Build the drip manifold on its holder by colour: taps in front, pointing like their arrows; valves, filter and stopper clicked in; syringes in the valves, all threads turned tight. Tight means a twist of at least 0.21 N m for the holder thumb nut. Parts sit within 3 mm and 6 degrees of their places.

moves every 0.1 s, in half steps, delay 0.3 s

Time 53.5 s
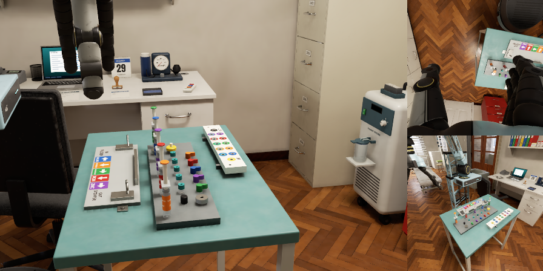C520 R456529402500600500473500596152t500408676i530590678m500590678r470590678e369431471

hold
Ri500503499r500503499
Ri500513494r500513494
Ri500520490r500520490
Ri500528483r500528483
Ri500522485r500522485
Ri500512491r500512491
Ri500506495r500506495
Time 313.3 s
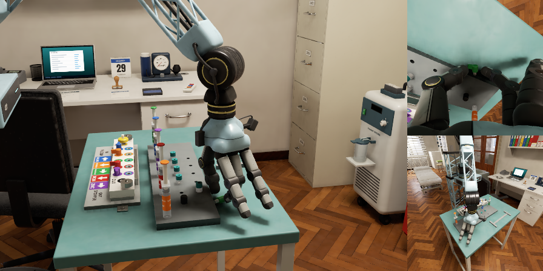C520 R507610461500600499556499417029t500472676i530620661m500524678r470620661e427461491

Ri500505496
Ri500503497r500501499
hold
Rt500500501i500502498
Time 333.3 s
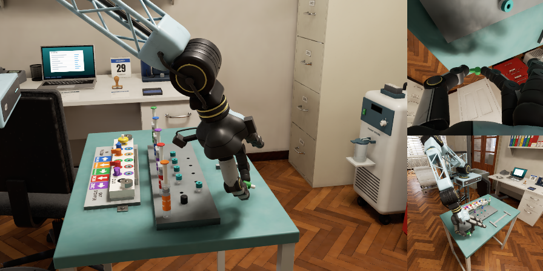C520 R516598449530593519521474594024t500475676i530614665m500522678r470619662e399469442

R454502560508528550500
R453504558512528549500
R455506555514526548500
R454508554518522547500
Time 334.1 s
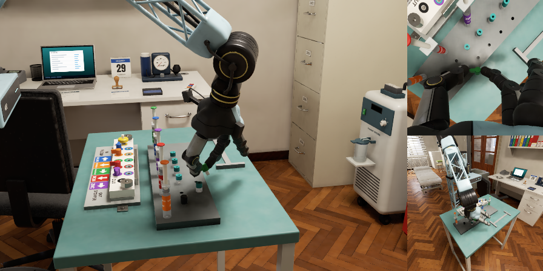C520 R495598474472592529568498573024t500475676i530614665m500522678r470619662e419470462

R497510503
hold
hold
hold
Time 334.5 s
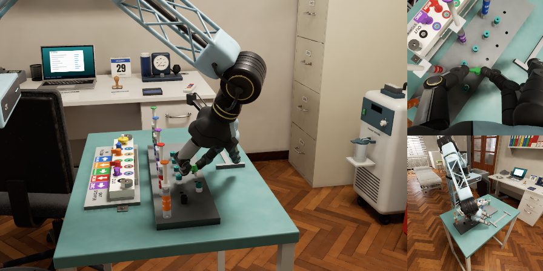C520 R491602479462584538573503568024t500475676i530614665m500522678r470619662e423477460

hold
R500506500m500494498
R500512500i500499501r500499501
R501512502501500502500i500498502
R501510502i500497502r500498501
R499510503
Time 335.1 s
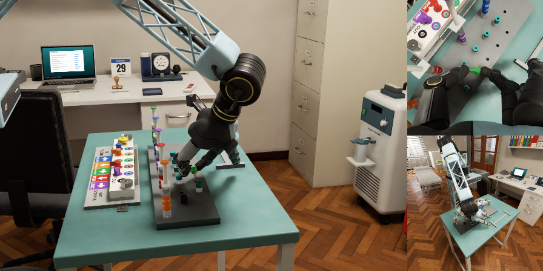C520 R491603479462584538573503568024t500475676i530614665m500522678r470619662e424478460

R497512503
R497514503i500499500r500496503
Rr500494504
R497516503
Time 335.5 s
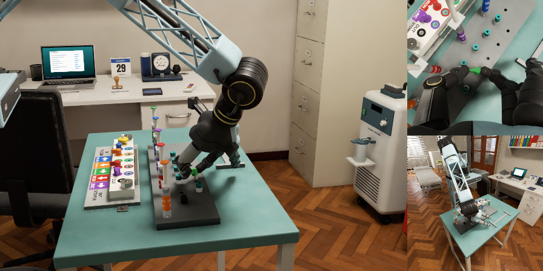C520 R491604479460584538573504568024t500475676i530611667m500522678r470616664e424479460

R497518503
hold
hold
hold
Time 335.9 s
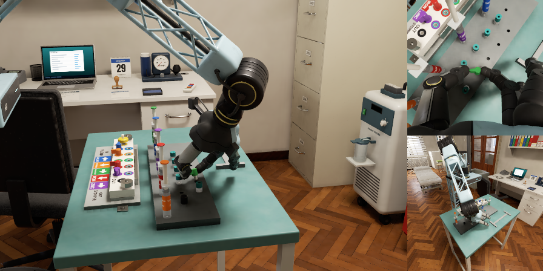C520 R491604479460583538573504568023t500475675i530610667m500522678r470611668e425480461

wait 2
R497512503
R497508503
hold
R497506503
Rt500503500m500495499
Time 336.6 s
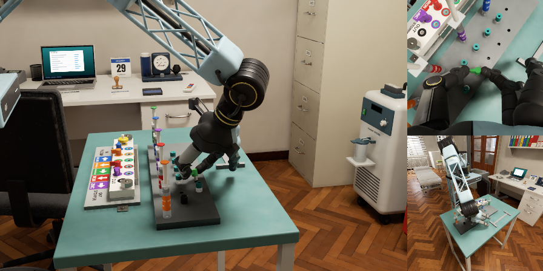C520 R491604479460583538573505568023t500476675i530610667m500522678r470610668e425480461

hold
hold
R494502507504500492500
R492498507505500490500
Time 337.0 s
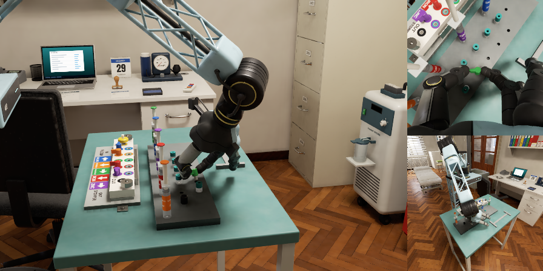C520 R491604479460584538573504568024t500475675i530610667m500522678r470610668e425479461

hold
R498508505503502497500
R499512503
R497514503
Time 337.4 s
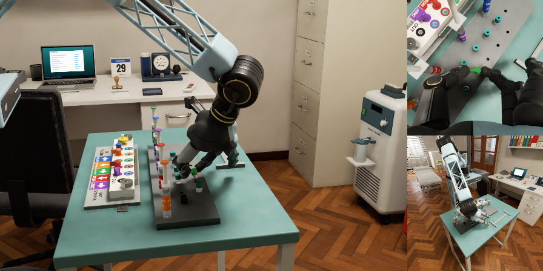C520 R490603479463584539573500569023t500476676i530610667m500522678r470610668e423477460

R495514504
R496516506
R496518506501500497500
hold
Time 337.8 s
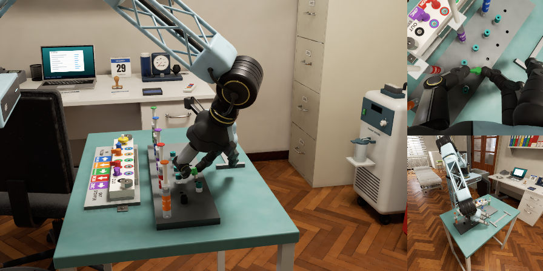C520 R490604479464584540573499568023t500477675i530610667m500523679r470610668e422477459

hold
hold
hold
hold
hold
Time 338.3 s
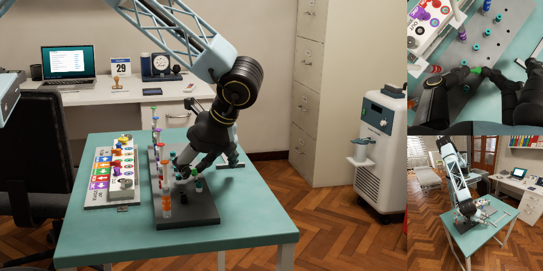C520 R490604478464584539573500569023t500477675i530610667m500523679r470610668e423478459

R495514508
R495510508
R497508510
R496508508
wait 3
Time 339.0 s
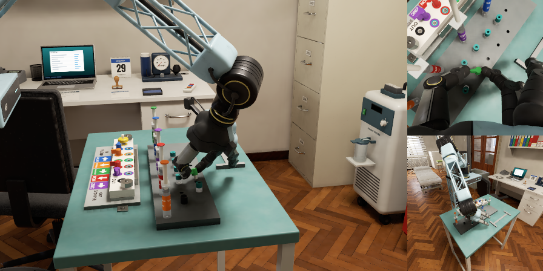C520 R490604479464585539573499569023t500477675i530610667m500523679r470610668e422477459

R494506507503500497500
R493504505505500496500
R494506502505502496500
R496512501
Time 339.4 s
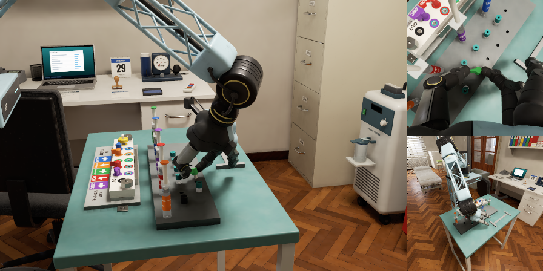C520 R490604479464585539573499569023t500477675i530610667m500523679r470610668e422477459

R497514503
R495516504
R495518504
R496518506
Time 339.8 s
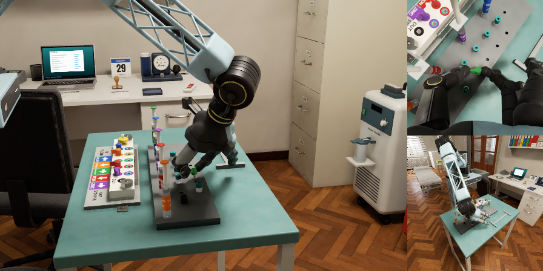C520 R490604479465584541573497568023t500477675i530610667m500523679r470610668e421477458

R496518508
R495520508
hold
hold
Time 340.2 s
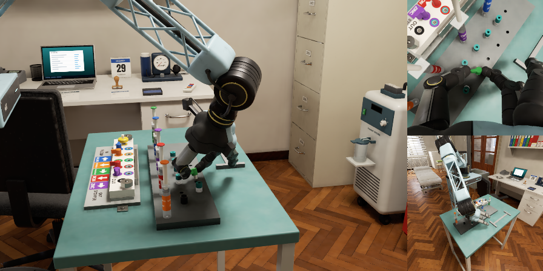C520 R490604478465584541573497568023t500478674i530610667m500524679r470610668e421477458

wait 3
R495516508
R495512508
R495510508
R495510508
